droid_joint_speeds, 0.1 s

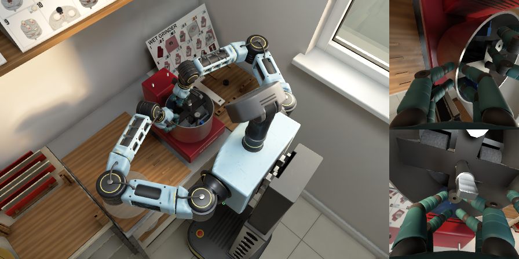R joints 96 42 -89 113 83 -88 -27, 471 -120 225, 24 0 -97, -14 99 -3, 19, tips 19 -16 131, 19 19 131, -19 11 129, -19 -11 129. L joints 92 36 -90 108 -78 65 -25, 422 -12 213, -4 -46 -88, -8 -88 47, 0, tips 19 8 131, 19 -6 130, -19 -7 130, -19 7 130. Torso joints 750. Base. Camera -91 482 1311, 32 -41 -85, -78 -63 1

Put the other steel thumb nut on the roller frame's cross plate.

[0.00, -0.12, -0.04, -0.08, -0.07, -0.15, 0.81, 0.96, 0.000, 0.000, 0.000, 0.000, 0.000, 0.000, 0.000, 0.000, 0.000, 0.000, 0.000, 0.000, 0.00, 0.00, 0.00, 0.00, 0.00, 0.00, 0.00, 1.00, 0.000, 0.000, 0.000, 0.000, 0.000, 0.000, 0.000, 0.000, 0.000, 0.000, 0.000, 0.000, 0.000, 0.000, 0.000, 0.00]
